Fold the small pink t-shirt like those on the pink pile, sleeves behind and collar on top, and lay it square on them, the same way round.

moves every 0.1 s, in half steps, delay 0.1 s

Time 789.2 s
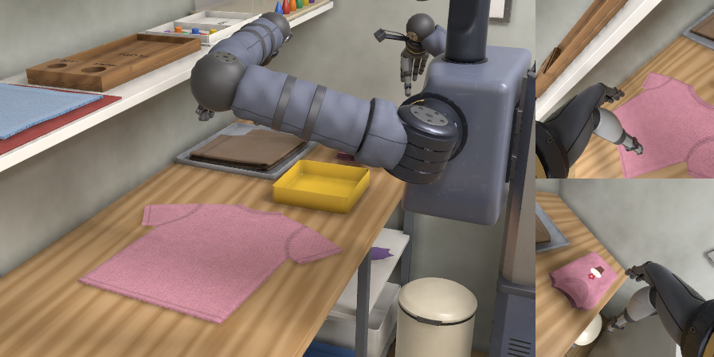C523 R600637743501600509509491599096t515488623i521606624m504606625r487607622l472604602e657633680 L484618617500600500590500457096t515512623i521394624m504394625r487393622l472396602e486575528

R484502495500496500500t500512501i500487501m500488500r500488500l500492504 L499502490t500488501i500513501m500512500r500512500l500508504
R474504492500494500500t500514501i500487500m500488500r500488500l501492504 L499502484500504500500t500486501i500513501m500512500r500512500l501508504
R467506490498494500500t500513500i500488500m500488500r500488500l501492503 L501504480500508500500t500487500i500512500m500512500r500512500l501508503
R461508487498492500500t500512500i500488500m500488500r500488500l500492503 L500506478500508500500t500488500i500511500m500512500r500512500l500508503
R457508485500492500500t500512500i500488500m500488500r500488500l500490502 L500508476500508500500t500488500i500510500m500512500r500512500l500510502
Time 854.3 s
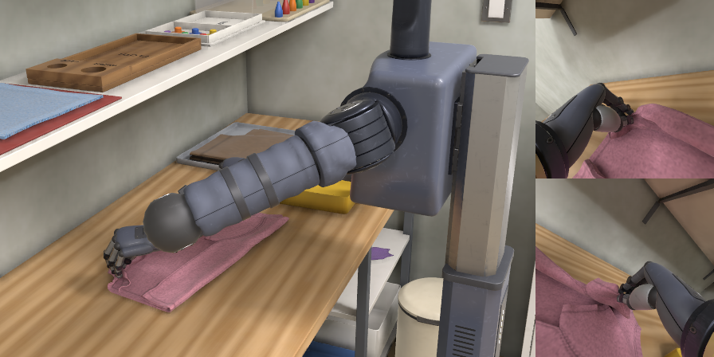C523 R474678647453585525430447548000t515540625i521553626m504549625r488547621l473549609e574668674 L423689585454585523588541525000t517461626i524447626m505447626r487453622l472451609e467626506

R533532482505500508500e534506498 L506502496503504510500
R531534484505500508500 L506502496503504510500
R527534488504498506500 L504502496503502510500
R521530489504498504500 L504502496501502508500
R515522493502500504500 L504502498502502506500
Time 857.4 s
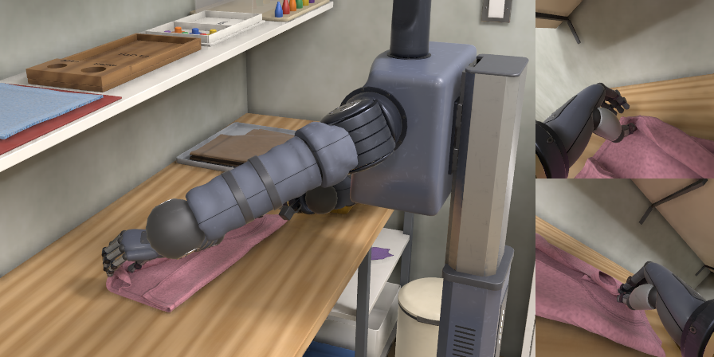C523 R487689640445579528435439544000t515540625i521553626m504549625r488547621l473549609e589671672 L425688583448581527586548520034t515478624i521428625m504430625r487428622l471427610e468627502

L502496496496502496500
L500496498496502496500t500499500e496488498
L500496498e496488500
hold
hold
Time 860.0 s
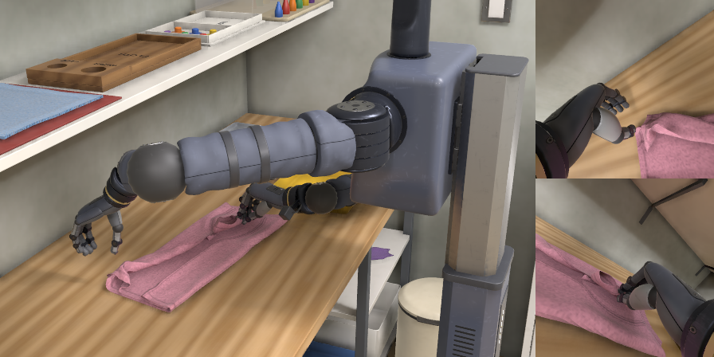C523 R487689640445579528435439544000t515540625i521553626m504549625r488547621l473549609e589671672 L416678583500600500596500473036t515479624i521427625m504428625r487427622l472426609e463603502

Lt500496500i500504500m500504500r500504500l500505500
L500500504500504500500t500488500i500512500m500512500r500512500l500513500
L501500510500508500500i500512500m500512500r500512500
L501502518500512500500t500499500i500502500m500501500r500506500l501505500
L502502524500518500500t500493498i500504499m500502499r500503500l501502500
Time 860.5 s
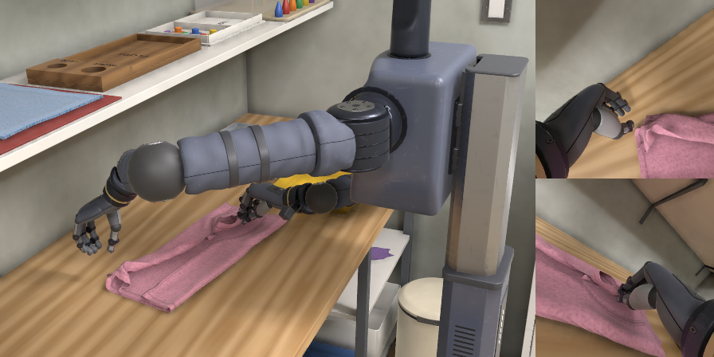C523 R487689640445579528435439544000t515540625i521553626m504549625r488547621l473549609e589671672 L416678584500600500595500469015t515468624i521438626m504439625r487439622l472437609e463603503

L502504528500524500500t500498500i500501500m500501500l500501500
L502504530500526500500t500494499i500505499m500504500
L502508532500530502500t501489497i499508498m500504499
L503510536500532502500t500501500i500501500m500501500
L503512536500532500500t500496499i500502499m500501499
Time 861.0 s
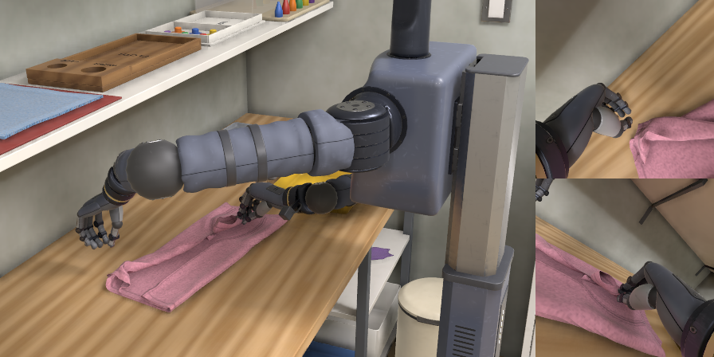C523 R487689640445579528435439544000t515540625i521553626m504549625r488547621l473549609e589671672 L416679592499600500585500447002t516460622i521444624m504441625r487440622l472438609e462604507

L504512534500532500500t499505502i500497501m500500501e494496522
L506514532500534500500t500499500i500501500m500501500e494496524
L506516532500534500500t501493498i500504499m500502499e494502526
L506520530500532500500t500503501i500499501m500499500e496506524
L506522530500532500500i500497501m500499501
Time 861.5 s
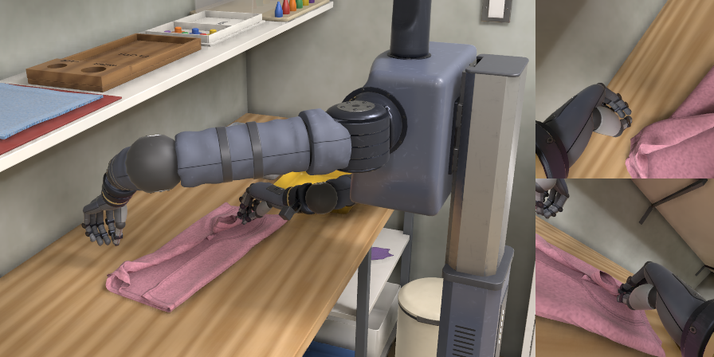C523 R487689640445579528435439544000t515540625i521553626m504549625r488547621l473549609e589671672 L417683601500600499565500424000t516459622i521445624m504443624r487440622l472438609e460604513

L508528529500530500500
L510538525500528500500
L509536519502526500500
L509532515502522500500
L507524511500516500500
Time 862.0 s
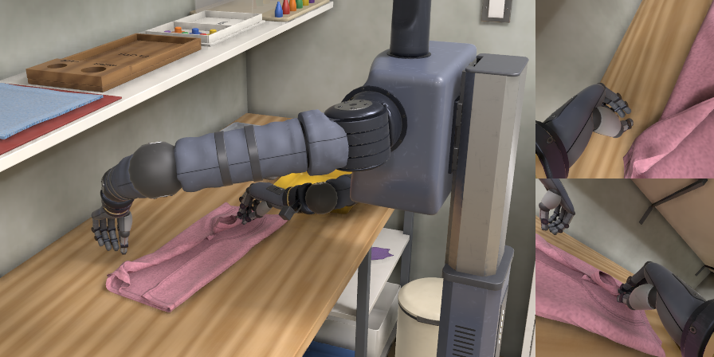C523 R487689640445579528435439544000t515540625i521553626m504549625r488547621l473549609e589671672 L420692608500600500543500410009t515465624i521442625m504441626r487440622l472438609e460609520

L505518508500510500500
hold
L502504500500502500500
L500500500
hold
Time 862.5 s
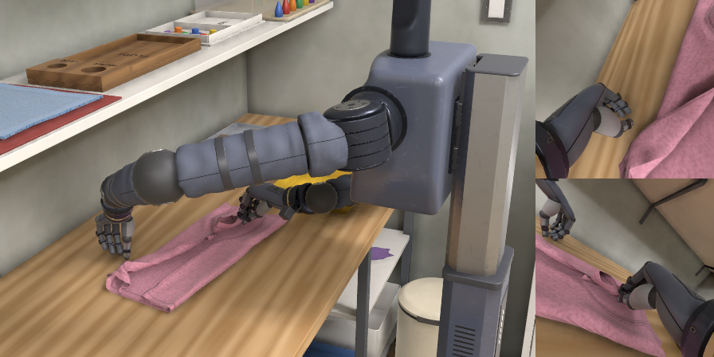C523 R487689640445579528435439544000t515540625i521553626m504549625r488547621l473549609e589671672 L421695610500600500537500407009t515465624i521442625m504441626r487440622l472438609e460613522

hold
L500498496
L502498494
L505500490
L505500488
L505500486
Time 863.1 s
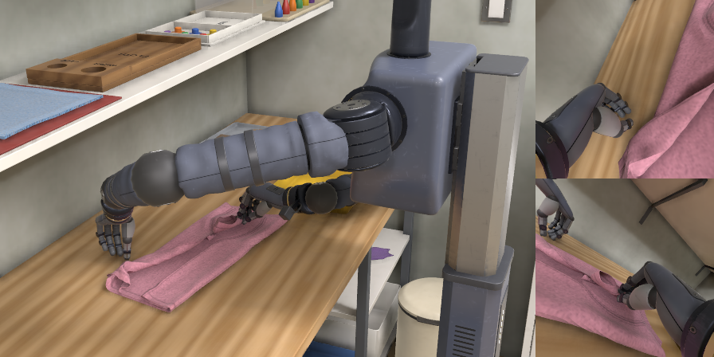C523 R487689640445579528435439544000t515540625i521553626m504549625r488547621l473549609e589671672 L421695608500600500537500407009t515465624i521442625m504441626r487440622l472438609e460613521

L507500484
L509500483e499488486
L509500481
L510498479
L510498475
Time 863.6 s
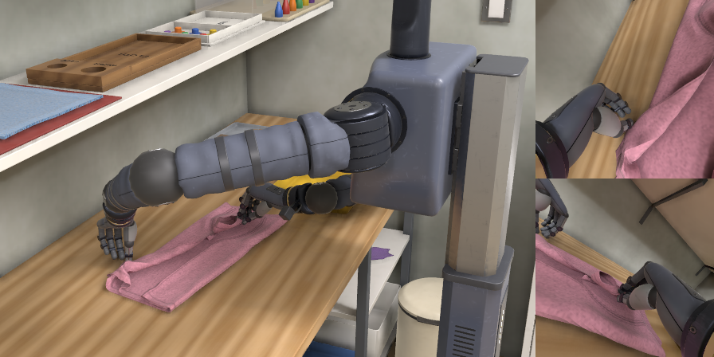C523 R487689640445579528435439544000t515540625i521553626m504549625r488547621l473549609e589671672 L423695604500600500537500407009t515465624i521442625m504441626r487440622l472438609e460611517

L510496475
L510492475
L510488475
L512490473
L512494473
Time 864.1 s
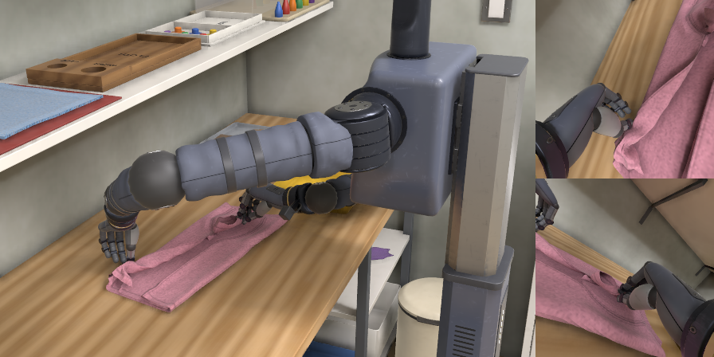C523 R487689640445579528435439544000t515540625i521553626m504549625r488547621l473549609e589671672 L426693597500600500537500407009t515465624i521442625m504441626r487440622l472438609e461609509

L510496471
L510496471
L512498473
L514500473
L514500473
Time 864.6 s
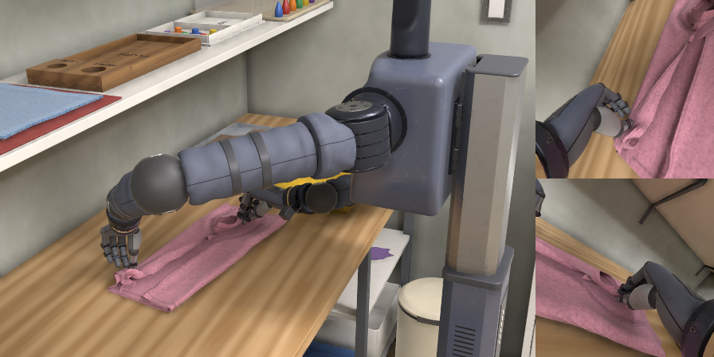C523 R487689640445579528435439544000t515540625i521553626m504549625r488547621l473549609e589671672 L429692589500600500537500407009t515465624i521442625m504441626r487440622l472438609e464608502

L514500473
L512500471
L512500473
L510500473
L504500472e510490479
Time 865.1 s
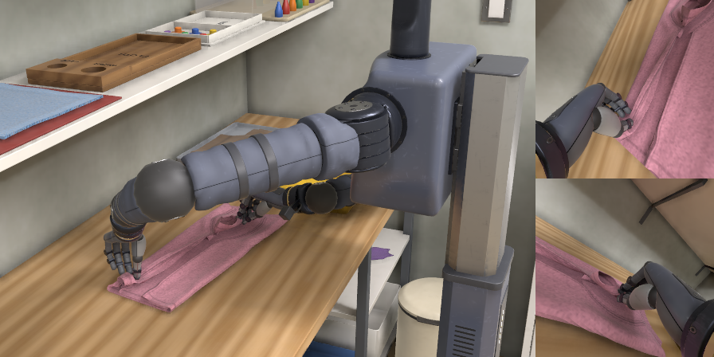C523 R487689640445579528435439544000t515540625i521553626m504549625r488547621l473549609e589671672 L432692582500600500537500407009t515465624i521441625m504441626r487440622l472438609e467607494

L502500474
L500500476
L498500478
L497500480
L495500482
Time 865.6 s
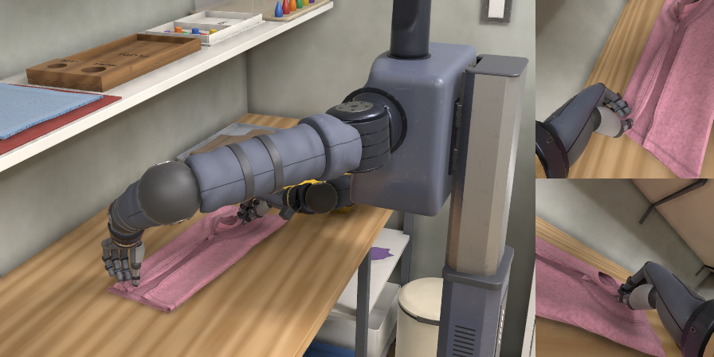C523 R487689640445579528435439544000t515540625i521553626m504549625r488547621l473549609e589671672 L432692575500600500537500407009t515465624i521441625m504441626r487440622l472438609e469606489

L497502486
L497500488
L497500490
L497500492
hold
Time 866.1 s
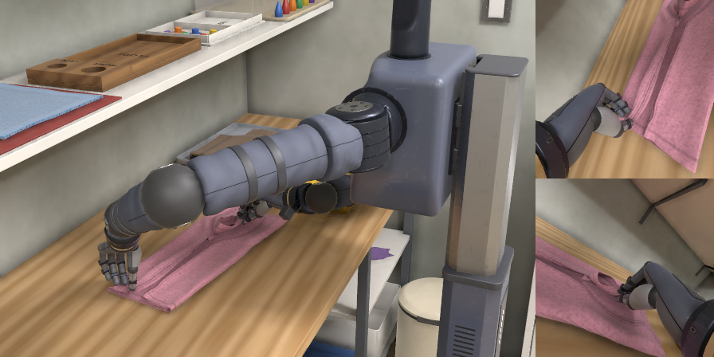C523 R487689640445579528435439544000t515540625i521553626m504549625r488547621l473549609e589671672 L431693571500600500537500407009t515465624i521441625m504441626r487440622l472438609e471606487

hold
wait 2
R498500500498500496500t505537480i497478490m501494496r500502501l499502500 L500500502
R498498500497500492500t502515492i499495497m500507499r499512502l497511501 L500500506
R496496502493498485500t500488499i499514500m500519501r499523502l498524501e485494507 L497502510
R496496504491498481500t500477500i499519500m500522501r500522500l500521500 L495502512
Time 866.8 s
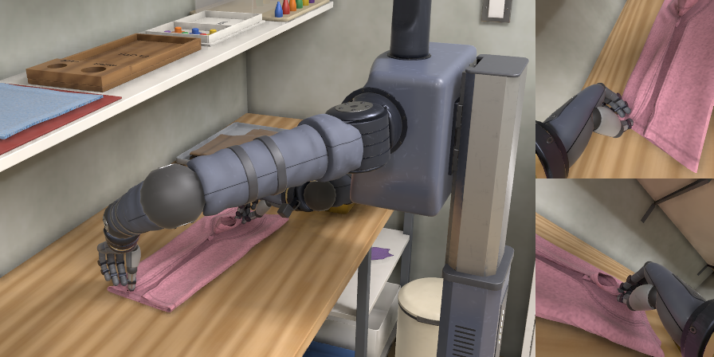C523 R487689640449582527432442545000t515542624i522555627m503553624r487555623l471556610e588671672 L431693572500600500537500407009t515465624i521441625m504441626r487440622l472438609e470606487

R494496504489500479500t501474501i499519499m501518501r501514499l502513499 L493502514
R494496504488500475500t500486500i500511499r501507499l502507499 L493502516500502500500
R494496504488498473500t500497500i500504499 L491502515
R492496503488498475500 L491502513
R492498503488498475500t500501500e466492506 L489502513
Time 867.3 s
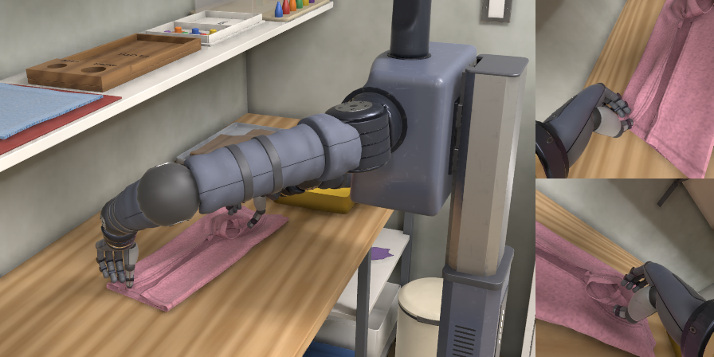C523 R486689641467593517421463549041t515518625i521575625m504575625r488574622l472576609e582670673 L429693576500600500536500407009t515465624i521441625m504441625r487440622l472438609e468607490

R492496503488498475500e464490505 L487500513
R494496502490498477500 L487500511
R494496502489498479500 L487500509
R496498502493498483500 L491500507
R498498502495500490500 L494500504
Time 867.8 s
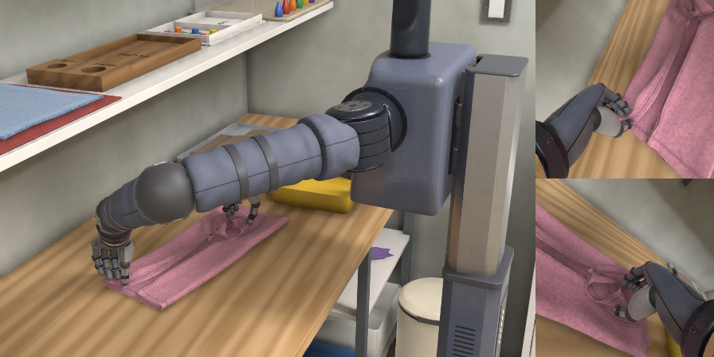C523 R485688641488599506415486550040t515519624i521575625m504575625r488575622l472576609e574668673 L426693579500600500536500407009t515465624i521442625m504441625r487440622l472438609e467608494

hold
hold
hold
R500500500500500498500 L498498502t500508500i500490500m500491500r500492500l500492500
R500502500 L494498504t500517500i500479500m500487500r500484500l500486501
R498502500498500498500 L491498507500502500500t500519500i500473499m500482500l499485501
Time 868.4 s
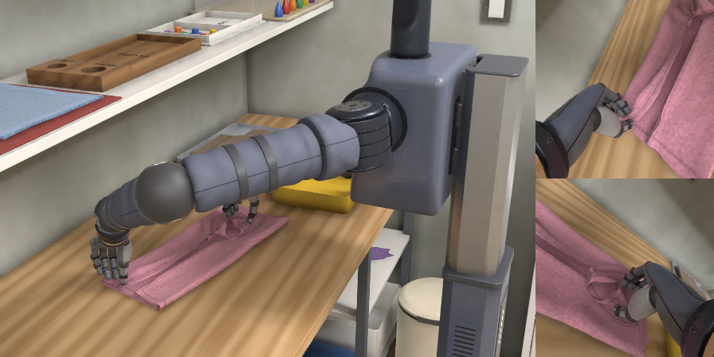C523 R485688641491600505414490551040t515519624i521575625m504575625r488575622l472576609e572668673 L425693579500600500536500407012t515467624i521440625m504439625r487439622l472436609e467608495

R500502500498498496500 L491498507500504500500i500486500m500487500r500489500l501488500
R500500500498498496500 L494496506500506502500i500497500r500493500l501493499
R502502500498500496500 L496494506500506500500i500504501
R502502500496500494500 L498492506500506500500i500503500
R502502498496498494500 L500492504500506500500
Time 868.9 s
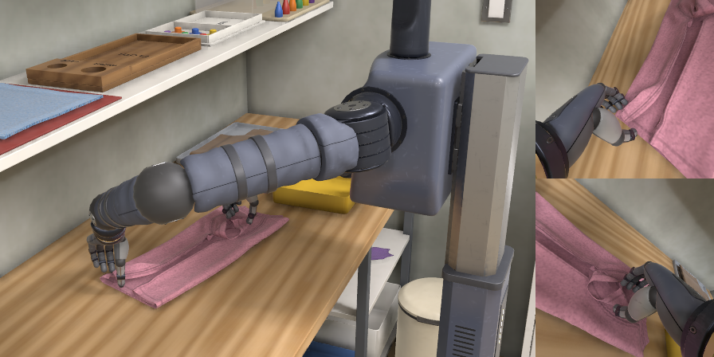C523 R485689641494600503414494550040t515519624i521575625m504575625r488575622l472576609e571668673 L423692581500600500533500405051t515486624i521419625m504421626r487420622l473419609e466609496

R504502498496498494500 L502490504500506500500
R506502498496498494500 L502486504500508500500
R508502497497498492500 L504482504500510500500
R508502497497498492500 L504482504500510500500
R510502495495498490500 L504482504500510500500
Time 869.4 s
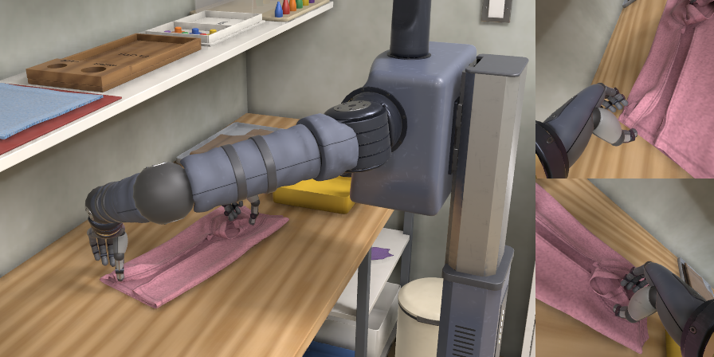C523 R486689640501600500413501549040t515519624i521575625m504575625r488575622l472576609e570668673 L423689582500600500526500403050t515486624i521421625m504421625r487420622l473418609e466609497

R512502495495498490500 L504480504500510500500
R512502495495498492500 L504480504500510500500
R513502493495498492500 L504482506500510500500
R515502493497498492500 L504482506500510500500e498492504
R517502491496496494500 L505484508500510500500e498490504
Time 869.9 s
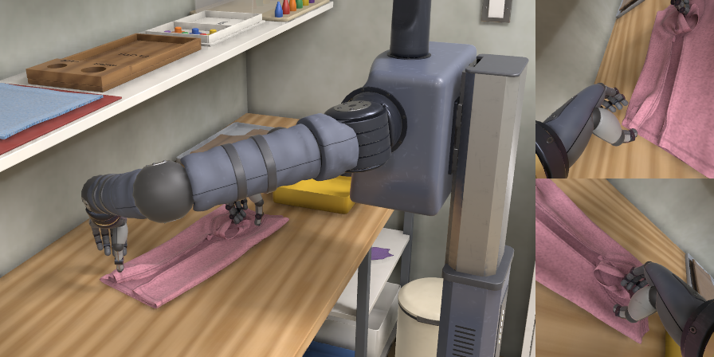C523 R490690639510599495412511547040t515519624i521575625m504575625r488575622l472576609e570668672 L424684583500600500517500401050t515486624i521421625m504421625r487420622l473418609e466608496

R523502490498496496500 L507486509500510500500
R527500488498496498500 L507486511500512500500
R531500484500496500500 L507484513500512500500
R535500484500496500500 L507486511500510500500
R537500485500496500500e522502508 L507486513500510500500
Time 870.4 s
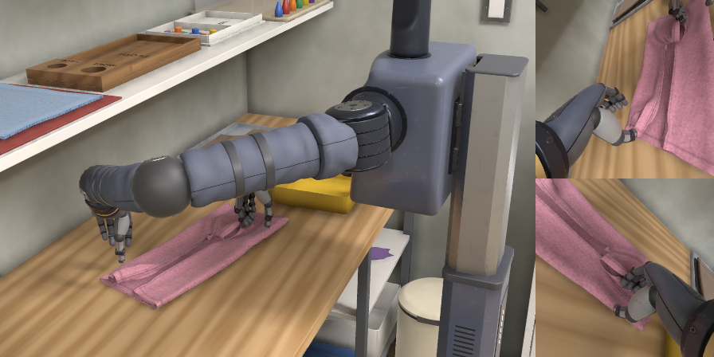C523 R496690635513599494411514543040t515519624i521575625m504575625r488575622l472576609e573669672 L426680586500600500506500400050t515486624i521421625m504421625r487420622l473418609e465607498

R535500484500496500500e522500508 L509486515500510500500
R529500488498496500500e520502505 L511486517500510500500
R525500492498496500500e518500505 L513488515500510500500
R518500495500494502500 L513490515500510500500
R514496497502494504500 L513488517500510500500
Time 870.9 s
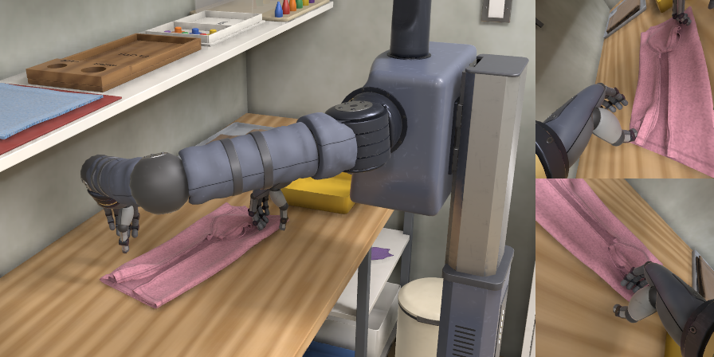C523 R505690632513599494409514540040t515519624i521575625m504575625r488575622l472576609e578669674 L428677589499600500497500400050t515486624i521421625m504421625r487420622l473418609e464607500

R510494499502492504500 L513488519500512500500
R508490499502492506500 L513488519500510500500
R508488501502492506500 L511492517500508500500
R508486501502492504500 L511492515500508500500
R506486500502494504500 L511492515500508500500
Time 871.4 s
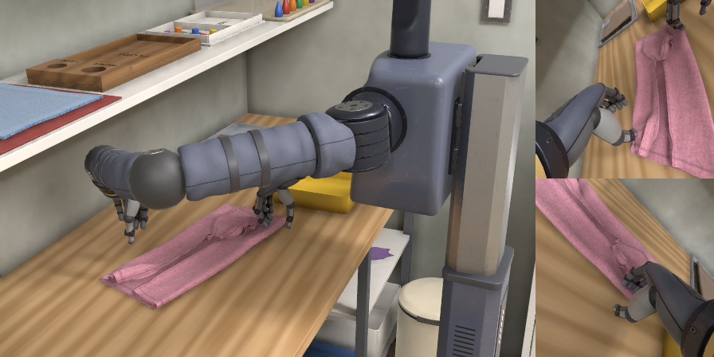C523 R507688632508600496406509534040t515519624i521575625m504575625r488575622l472576609e582668676 L432674594499600500488500401050t515486624i521421625m504421625r487420622l473418609e463606503

R504484500502496504500 L511492515500508498500
R502486500502496504500 L509494513500506498500
R502488500502494504500 L507496511500504500500
R502490500 L507496509500504502500
R502490500500496502500 L507496509500504500500e497494508
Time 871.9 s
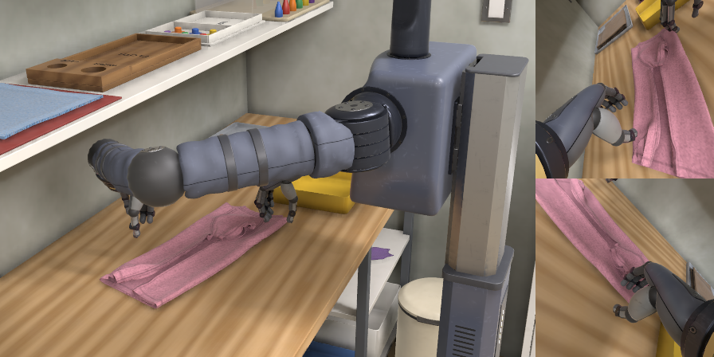C523 R508685632505600498404505529040t515519624i521575625m504575625r488575622l472576609e583667678 L434672598500600500481500402050t515486624i521421625m504421625r487420622l473418609e462606506

R500492500 L506496506500504500500e498490506
R500494500 L504498506
R500496500502500500500
hold
hold
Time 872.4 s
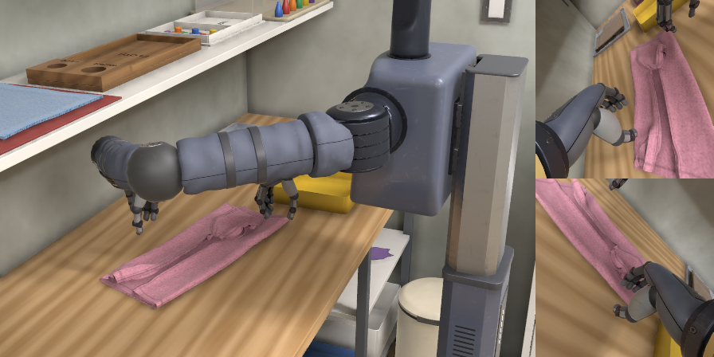C523 R508683632504600499404504527040t515519624i521575625m504575625r488575622l472576609e582666679 L436672599499600500479500402050t515486624i521421625m504421625r487420622l473418609e462605508

hold
L490504493500502500500t500491500i500508500m500509500r500509500l500508500
L479508486500504500500t500488500i500512500m500512500r500512500l500512500
L465516480500506500500t500488500i500512500m500512500r500512500l500512500
L458524475500506498500t500497500i500504500m500506500r500506500l500505500
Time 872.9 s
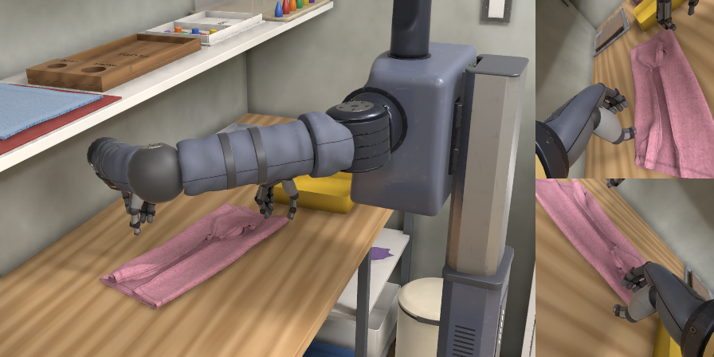C523 R508683632504600499404504527040t515519624i521575625m504575625r488575622l472576609e582666679 L433672598499600500478500403036t515479624i521428625m504428626r487428622l473426609e462606508

L456530475500506498500t500497500i500503500l500503500
L460536475500508500500t500499500i500501500m500501500l500501500
L466540476500508500500t501492498i500505499m500503499
L471544480500506500500t500498500i500501500m500501500
L477546484t500493498i500503499m500502499
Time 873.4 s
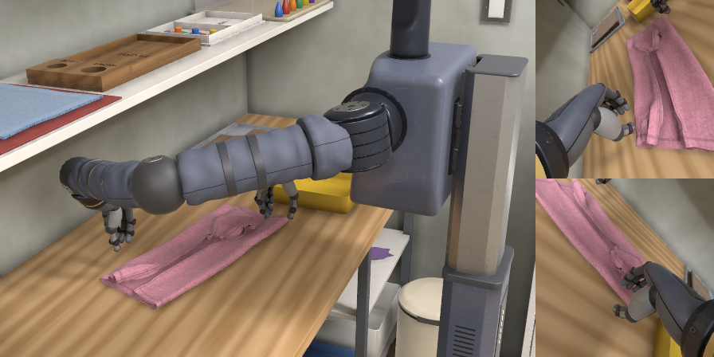C523 R508683632504600499404504527040t515519624i521575625m504575625r488575622l472576609e582666679 L423681591501600500471501404022t515472624i521435625m504435625r487434622l472432609e462613511

L483548487t499502501i500499501m500499500
L491538491e501514512
L496528496
L498514498
hold
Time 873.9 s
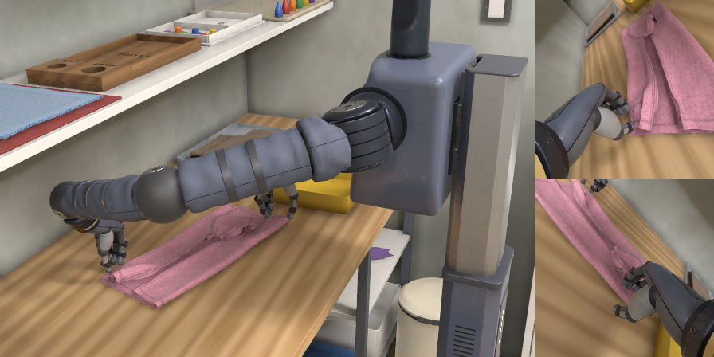C523 R508683632504600499404504527040t515519624i521575625m504575625r488575622l472576609e582666679 L419691589501600500470501405021t515471624i521435626m504435625r487434622l472432609e462618515

hold
hold
R500500500 L502500498500502500500
L506500496
L510500495
L511500491
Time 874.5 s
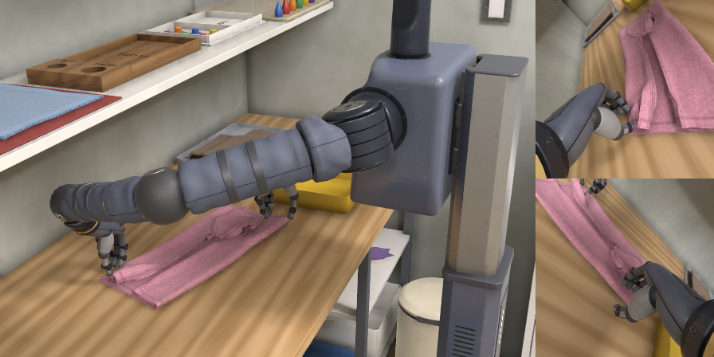C523 R508683632504600499404504527040t515519624i521575625m504575625r488575622l472576609e582666679 L419692588500600500469500405021t515471624i521435626m504435625r487434622l472432609e462619515

L515500489
L517500487498500502500
L519500485
L519500481500500500500
L523500482
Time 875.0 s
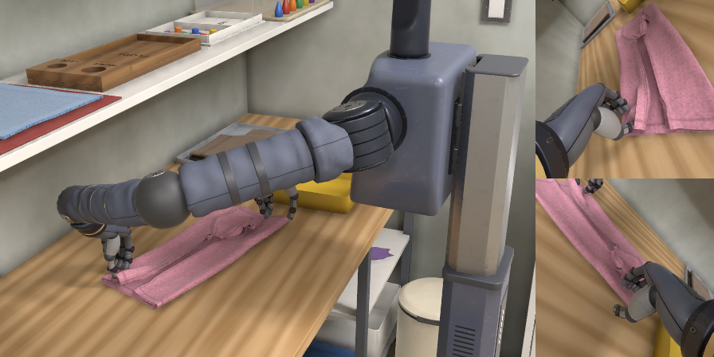C523 R508683632504600499404504527040t515519624i521575625m504575625r488575622l472576609e582666679 L423692585499600499469499405021t515471624i521435626m504435625r487434622l472432609e463618509

L523500480
L525500480
L525498480
L525496482e510486469
L525492482e508484472
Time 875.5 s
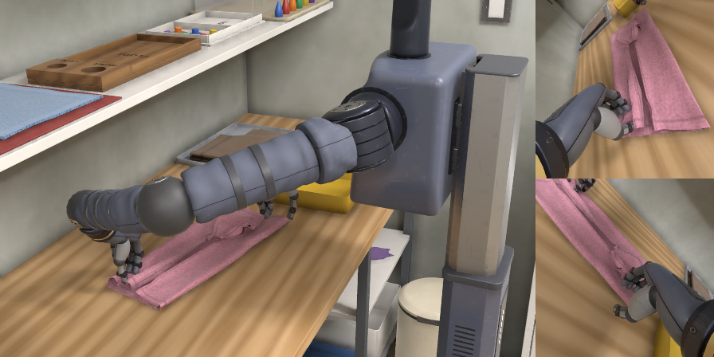C523 R508683632504600499404504527040t515519624i521575625m504575625r488575622l472576609e582666679 L429692580500600500469500405021t515471624i521435626m504435625r487434622l472432609e466617501

L525490484
L527490484
L529494484
L529498486
L529502484
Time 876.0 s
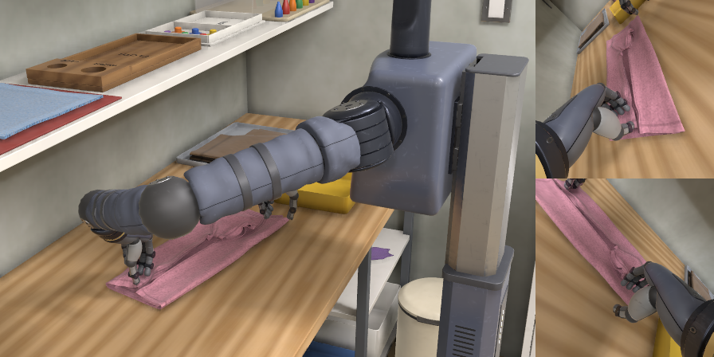C523 R508683632504600499404504527040t515519624i521575625m504575625r488575622l472576609e582666679 L437690575500600500469500405021t515471624i521435626m504435625r487434622l472432609e468614493

L531502484
L529502486
L525502488
L519502491
L513504493
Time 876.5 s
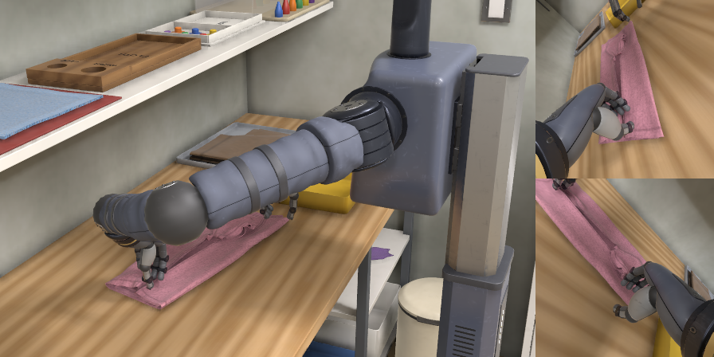C523 R508683632504600499404504527040t515519624i521575625m504575625r488575622l472576609e582666679 L444691571500600500469500405021t515471624i521435626m504435625r487434622l472432609e472613487

L508510495
L508514497
L506512498
L504508498
hold
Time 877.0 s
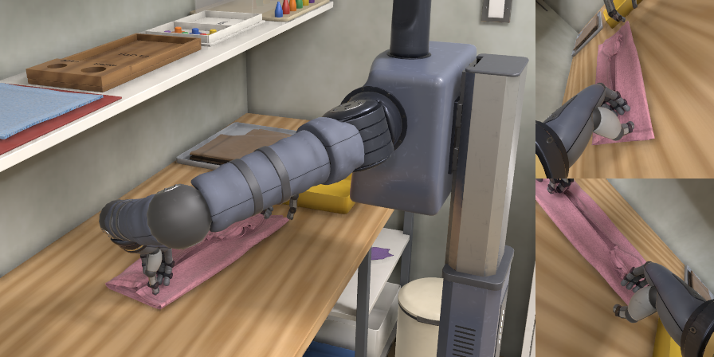C523 R508683632504600499404504527040t515519624i521575625m504575625r488575622l472576609e582666679 L447693570500600500469500405021t515471624i521435626m504435625r487434622l472432609e473614485

L500502500
hold
L500500500
hold
hold
L500502500
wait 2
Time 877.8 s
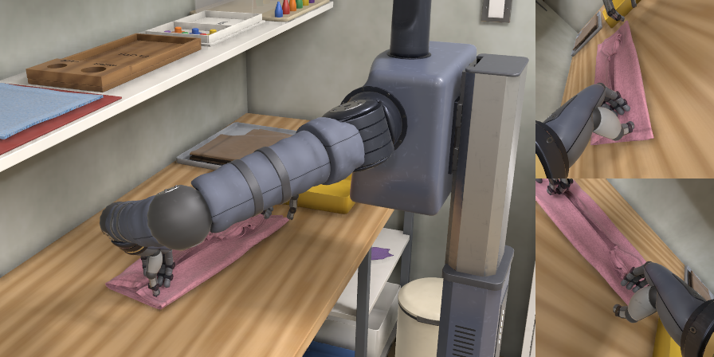C523 R508683632504600499404504527040t515519624i521575625m504575625r488575622l472576609e582666679 L447694570500600500469500405021t515471624i521435626m504435625r487434622l472432609e473614485

L500502500
hold
hold
L500502500
hold
hold
